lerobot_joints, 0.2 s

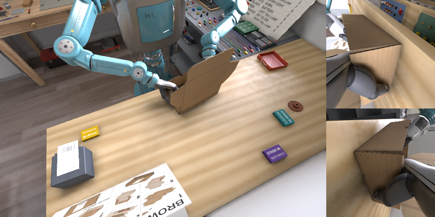R joints 70 44 -89 105 36 -27 -26, 553 -94 768, 69 1 -73, -4 100 -3, 4, tips 15 42 122, 20 60 123, 4 61 124. L joints 48 46 -70 117 9 -47 -14, 520 136 763, 71 23 -66, -22 97 10, 6, tips 16 -37 123, 21 -58 124, 4 -58 125. Torso joints 225. Base. Camera 927 -276 1369, -51 18 -84, 39 92 -4
{"right_j1.pos": 70.4, "right_j2.pos": 43.7, "right_j3.pos": -88.7, "right_j4.pos": 104.7, "right_j5.pos": 35.7, "right_j6.pos": -26.8, "right_j7.pos": -25.6, "right_grip.pos": 4, "right_thumb_x.pos": 15.1, "right_thumb_y.pos": 41.8, "right_thumb_z.pos": 122.2, "right_index_x.pos": 19.8, "right_index_y.pos": 59.7, "right_index_z.pos": 122.9, "right_middle_x.pos": 4.0, "right_middle_y.pos": 61.2, "right_middle_z.pos": 123.7, "left_j1.pos": 48.2, "left_j2.pos": 46.0, "left_j3.pos": -70.1, "left_j4.pos": 117.4, "left_j5.pos": 9.3, "left_j6.pos": -47.1, "left_j7.pos": -13.9, "left_grip.pos": 6, "left_thumb_x.pos": 15.7, "left_thumb_y.pos": -36.6, "left_thumb_z.pos": 123.4, "left_index_x.pos": 21.2, "left_index_y.pos": -57.7, "left_index_z.pos": 124.1, "left_middle_x.pos": 3.8, "left_middle_y.pos": -57.9, "left_middle_z.pos": 124.9, "t1.pos": 225.3, "forward.pos": 0.0, "left.pos": 0.0, "turn_left.pos": 0.0}

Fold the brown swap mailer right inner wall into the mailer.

{"right_j1.pos": 64.7, "right_j2.pos": 43.1, "right_j3.pos": -84.8, "right_j4.pos": 104.9, "right_j5.pos": 25.9, "right_j6.pos": -26.9, "right_j7.pos": -23.4, "right_grip.pos": 0, "right_thumb_x.pos": 20.2, "right_thumb_y.pos": 71.1, "right_thumb_z.pos": 105.7, "right_index_x.pos": 19.9, "right_index_y.pos": 47.0, "right_index_z.pos": 117.9, "right_middle_x.pos": 4.5, "right_middle_y.pos": 51.4, "right_middle_z.pos": 119.4, "left_j1.pos": 46.3, "left_j2.pos": 45.5, "left_j3.pos": -69.9, "left_j4.pos": 116.7, "left_j5.pos": 4.9, "left_j6.pos": -46.3, "left_j7.pos": -13.2, "left_grip.pos": 0, "left_thumb_x.pos": 16.1, "left_thumb_y.pos": -44.4, "left_thumb_z.pos": 121.1, "left_index_x.pos": 20.9, "left_index_y.pos": -54.5, "left_index_z.pos": 123.3, "left_middle_x.pos": 3.9, "left_middle_y.pos": -55.7, "left_middle_z.pos": 124.0, "t1.pos": 224.6, "forward.pos": 0.1, "left.pos": 0.0, "turn_left.pos": 0.0}
